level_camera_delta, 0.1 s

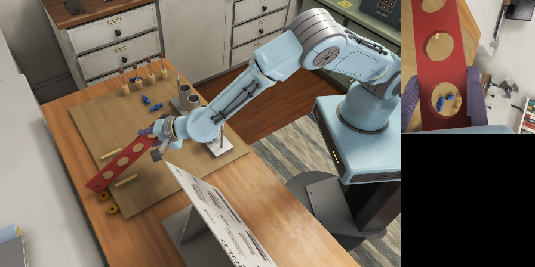R -174 690 586, -88 43 22, -45 -89 -8, 56. Camera 1703, -1 76 65, 100 2 0

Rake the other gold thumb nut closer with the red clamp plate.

R501496500499501501491
